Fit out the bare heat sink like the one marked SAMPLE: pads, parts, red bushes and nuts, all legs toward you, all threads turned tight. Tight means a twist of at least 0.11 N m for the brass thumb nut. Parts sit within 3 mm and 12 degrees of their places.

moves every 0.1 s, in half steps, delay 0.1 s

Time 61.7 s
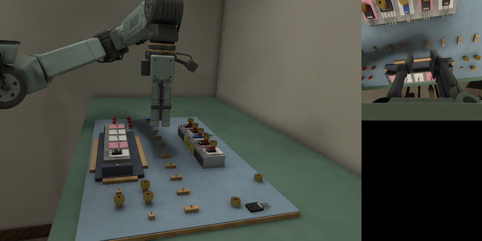C517 R491545399499600499512500401039e440504471

R571500584502512499500
R572500583500512497500
R572500583500512497500
R571502584502512499500e504486492
R566502575502510499500e507480487
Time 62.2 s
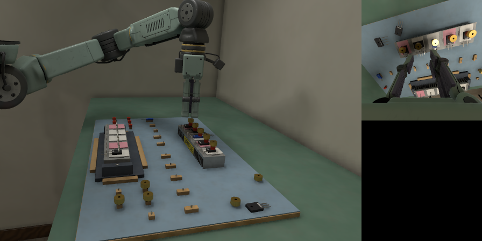C517 R510544421500600499502499400039e439506473

R560498567502508499500
R546500553502508499500
R528502531
R513506513500502497500
R504516502
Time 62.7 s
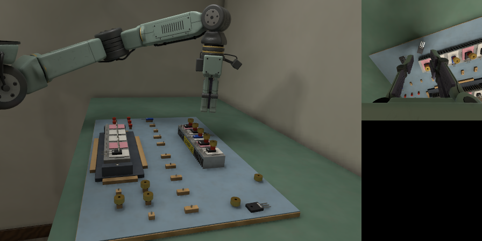C517 R524545437499600500494500400039e442505470

R502534499
R502550499
R500558500
R499556498
R500546500
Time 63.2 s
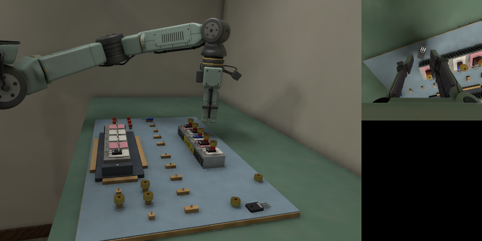C517 R524555437500600500494500400039e442509472

R500532500
R500518500
hold
R500502500
hold
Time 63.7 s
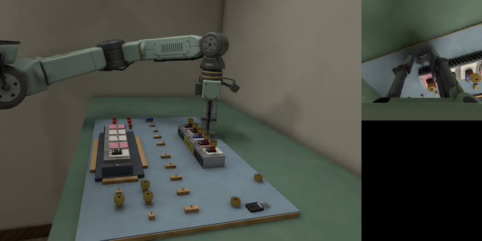C517 R524562437500600500494500400039e442513473

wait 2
R500506500
R498512501
R498516501500498500500
R500514500
R500510500
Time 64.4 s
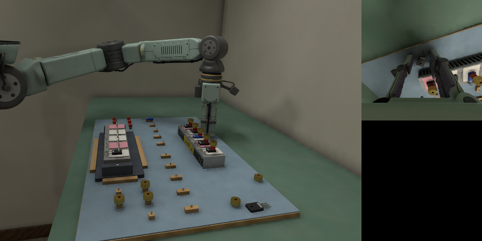C517 R524565438500600500495500400039e442514474

R500504500500500500476
hold
R500502500
hold
hold
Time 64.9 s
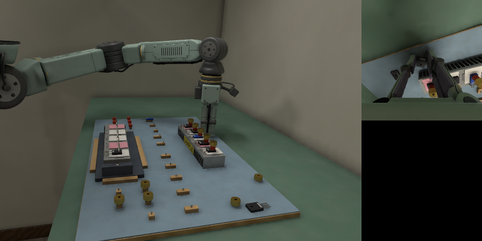C517 R524566438500600500495500400022e442514474

hold
R500500500
R500488500500500500494
R500472500
R500454500
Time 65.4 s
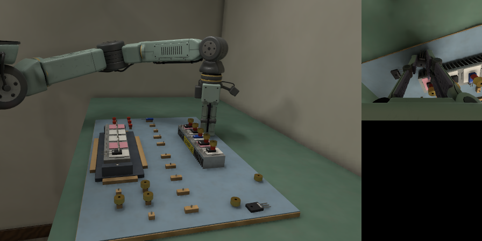C517 R524564438500600500495500400020e442514474

R500442500
R500434500
R500436500
R500446500
R499460498500502500500
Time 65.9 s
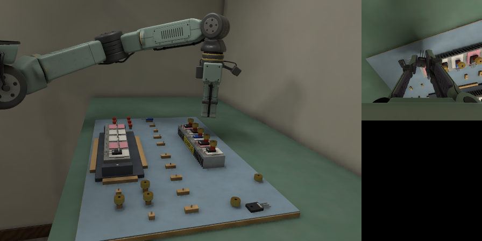C517 R524548438500600500495500400020e442507471

R493480498501510502500
R483494495500520500500
R466500489500538500500
R449500485498558501500
R439500482498570501500
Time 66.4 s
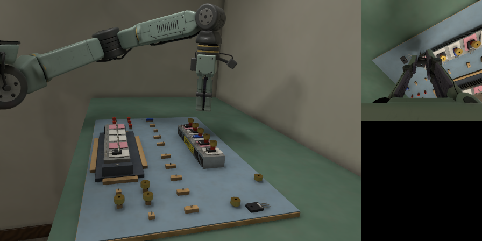C517 R519545436500600500474501404020e440504472

R436500482498574501500e457492527
R435500480500576500500e458488524
R434500479498576501500
R435500480498576501500
R435500480498576501500e460490517
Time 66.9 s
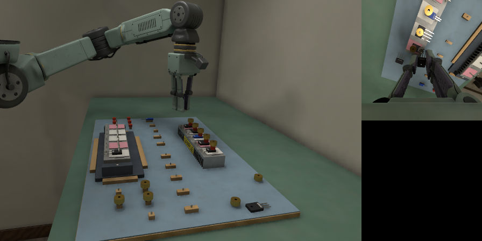C517 R502545431501600500418500442020e429504480

R435500480500574503500e460486514
R434500479501576502500
R435500480500576500500e467506516
R435500480498576501500e463496515
R435500480498576501500e467502514
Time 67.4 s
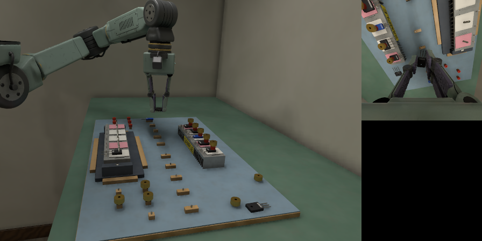C517 R484545426501600500400501508020e419504484

R438500481498576501500e469502512
R436500482500574503500e468498511
R435500480501574502500e472504510
R437500479500574500500e468498508
R437500479498576501500e468498508
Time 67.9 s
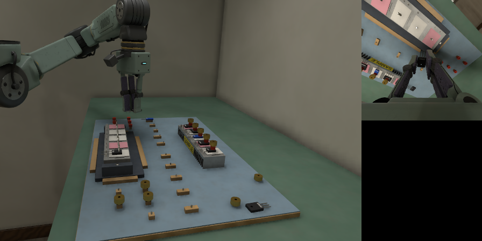C517 R467545421501600500429500571020e411504488

R442498483498568501500e467490504
R449500485500560503500e477498506
R466500489500540503500e491506505
R482502494498522501500e500512503
R493510498
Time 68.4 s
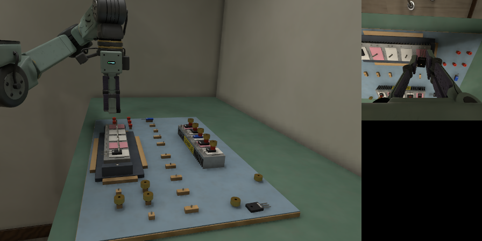C517 R454545417500600500472500596020e404504490

R497518500500502500500
R500518500
R502514499
R502510499
R500508500
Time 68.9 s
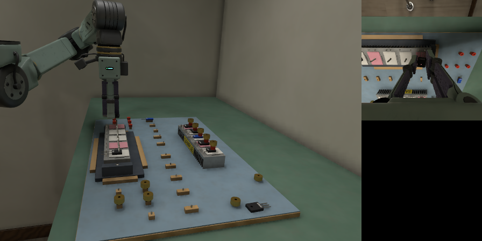C517 R454548417500600500474500597020e404506490

hold
hold
hold
R500498500500496500500
R500496500500490500500
R500498500500488500500
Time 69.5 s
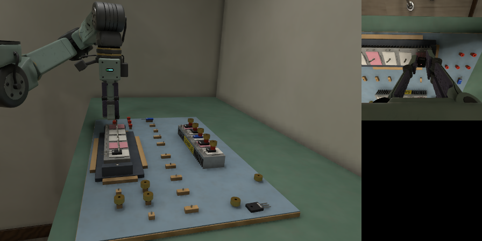C517 R454549417500600500472500596020e404507490

R498502501500488500500
R498504501
hold
hold
hold
R500502500500498500500
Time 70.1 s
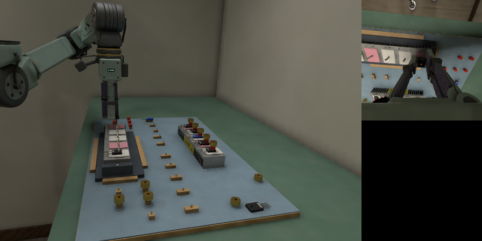C517 R454549417500600500466500594020e403506490

R499506498500494500500
R499510498500492500500
R500512500
R500512500
R500512500
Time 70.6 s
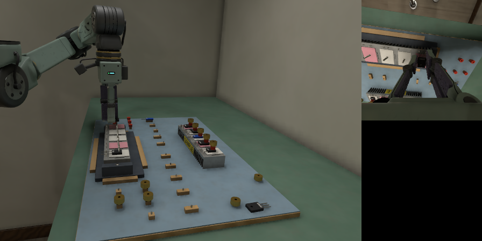C517 R453551417500600500463500593020e402506490

R500508500
R500506500
hold
hold
hold
R500500500500500500510
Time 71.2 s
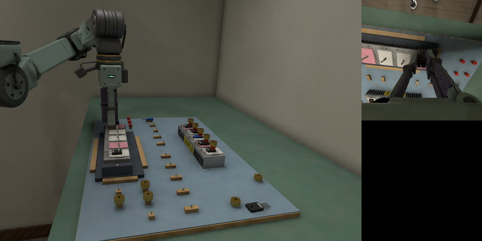C517 R454553417500600500463500593020e402507491

R500500500500500500507
hold
hold
R500494500
R500482500
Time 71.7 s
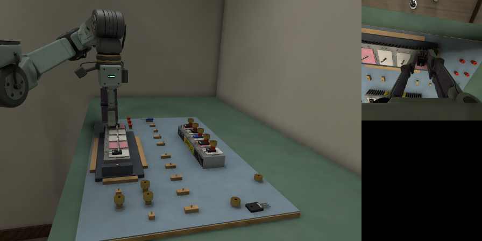C517 R453553417500600500463500593027e402507491

R503472507
R509466518
R516472536500502500500e481496502
R525486557500506500500e467490501
R534496573500506500500e460490502
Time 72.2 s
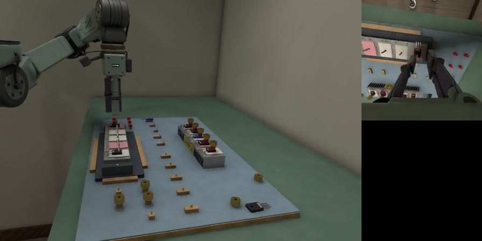C517 R456546423500600500464500593027e400505491

R537500581500506500500e470504504
R541506585502506499500e471500503
R539516587502506499500e474496500
R541526588502506499500e483508504
R541540588502508499500e493526508
